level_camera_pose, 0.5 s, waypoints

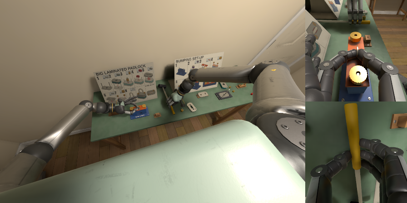R 148 717 403, -33 94 -13, -90 -35 -27, 12, tips 0 -16 145, 23 14 146, 0 14 146, -23 14 146. L -117 648 344, 94 30 18, 18 3 -98, 0, tips 0 9 143, 23 -78 145, 0 -4 144, -23 -78 145. Base. Head -16 58. Camera 1600, 0 85 52, 100 0 0
R537679351467594487410465473012t500500500i500500500m500500500r500500500 L471662336594530518518503402000t500500500i500500500m500500500r500500500 B500500500 E500500

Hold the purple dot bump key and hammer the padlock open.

R534681350497600493404495473000t500521490i500489496m500489495r500486494 L471662336594530518518504402000t500483491m500527483 E501500
